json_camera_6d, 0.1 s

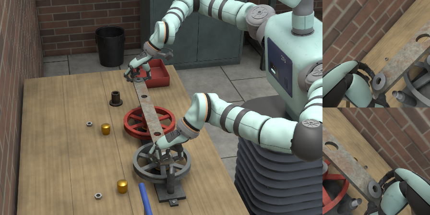R -83 -91 1710, -1 85 53, -98 10 -18, 21, tips 13 16 91, 14 62 91, 5 38 52. L 14 153 1323, -1 85 53, 98 -11 19, 21, tips 14 -16 91, 16 -62 92, 5 -38 53. Base. Camera 970, 0 -85 -53
{"right": {"position": [-0.083, -0.091, 1.710], "rotation": [0.208, 0.520, -0.828, -0.978, 0.100, -0.183], "gripper": 0.021, "thumb": [0.013, 0.016, 0.091], "index": [0.014, 0.062, 0.091], "middle": [0.005, 0.038, 0.052]}, "left": {"position": [0.014, 0.153, 1.323], "rotation": [-0.220, -0.524, 0.823, 0.975, -0.107, 0.193], "gripper": 0.021, "thumb": [0.014, -0.016, 0.091], "index": [0.016, -0.062, 0.092], "middle": [0.005, -0.038, 0.053]}, "base": [0.000, 0.000, 0.000]}

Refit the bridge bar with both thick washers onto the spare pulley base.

{"right": {"position": [-0.066, -0.085, 1.717], "rotation": [0.209, 0.520, -0.828, -0.978, 0.108, -0.180], "gripper": 0.006, "thumb": [0.015, 0.036, 0.084], "index": [0.018, 0.044, 0.082], "middle": [0.005, 0.038, 0.052]}, "left": {"position": [0.030, 0.159, 1.332], "rotation": [-0.217, -0.525, 0.823, 0.976, -0.114, 0.185], "gripper": 0.006, "thumb": [0.016, -0.036, 0.084], "index": [0.018, -0.042, 0.083], "middle": [0.005, -0.038, 0.053]}, "base": [0.000, 0.000, 0.000]}
